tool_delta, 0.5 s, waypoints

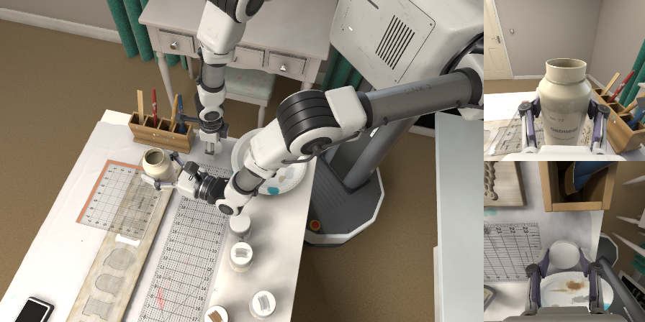R -63 920 530, 1 100 1, 23 -1 97, 52. L -203 780 392, -92 0 40, 40 0 92, 66. Camera 961, 2 89 46, 100 -3 0

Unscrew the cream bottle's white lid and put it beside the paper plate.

R500500528501500501490 L501500500500500500490
